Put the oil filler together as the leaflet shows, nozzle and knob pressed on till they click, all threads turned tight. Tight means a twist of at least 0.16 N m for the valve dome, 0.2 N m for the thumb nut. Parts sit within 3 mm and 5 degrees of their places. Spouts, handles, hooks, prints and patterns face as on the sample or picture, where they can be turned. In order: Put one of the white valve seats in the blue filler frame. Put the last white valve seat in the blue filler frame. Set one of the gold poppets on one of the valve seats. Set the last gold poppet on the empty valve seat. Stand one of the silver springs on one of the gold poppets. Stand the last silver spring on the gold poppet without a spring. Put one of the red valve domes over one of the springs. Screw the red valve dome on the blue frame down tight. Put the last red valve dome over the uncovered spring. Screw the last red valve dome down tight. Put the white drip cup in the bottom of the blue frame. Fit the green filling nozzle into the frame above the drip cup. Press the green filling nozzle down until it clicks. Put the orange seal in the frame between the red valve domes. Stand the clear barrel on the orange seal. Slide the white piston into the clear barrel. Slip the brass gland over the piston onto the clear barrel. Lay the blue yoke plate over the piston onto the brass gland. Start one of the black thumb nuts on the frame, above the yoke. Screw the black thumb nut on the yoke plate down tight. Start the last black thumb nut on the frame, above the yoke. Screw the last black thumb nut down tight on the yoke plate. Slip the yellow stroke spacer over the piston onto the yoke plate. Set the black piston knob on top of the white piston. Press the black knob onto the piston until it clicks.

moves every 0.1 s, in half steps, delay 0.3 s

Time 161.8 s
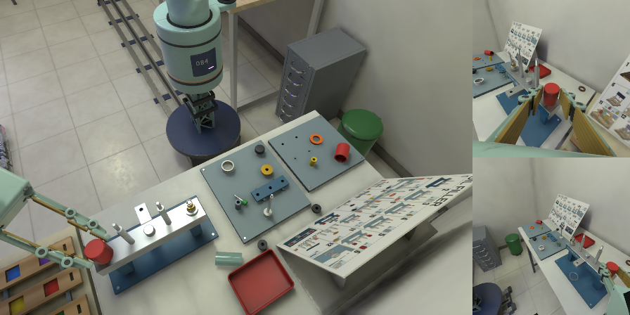C556 R423648292581552471466500406047e394540407

R502492500510500530500
R502490500511500534500
R502492498513500536500
R504490499513500538500
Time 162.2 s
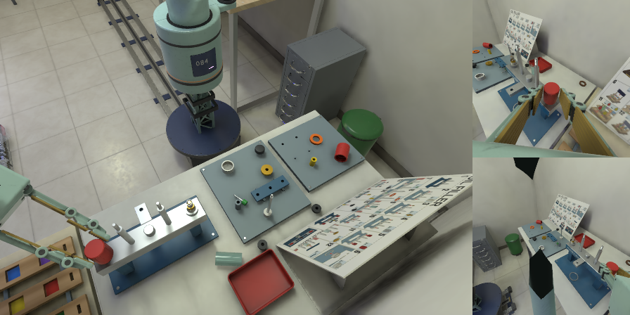C556 R423647292574562473466500406047e397535408

R506492499513500538500
R504492499515500538500
R505494497515500538500
R506492497513500538500
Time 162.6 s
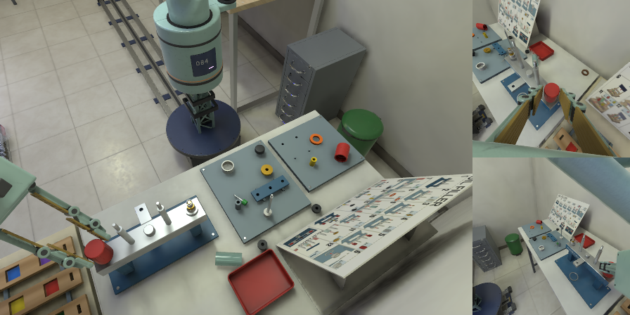C556 R423645292553583481466500406047e411525410

R508492497513500538500
R506494497513500536500
R506498497511500534500
R506498499510500530500
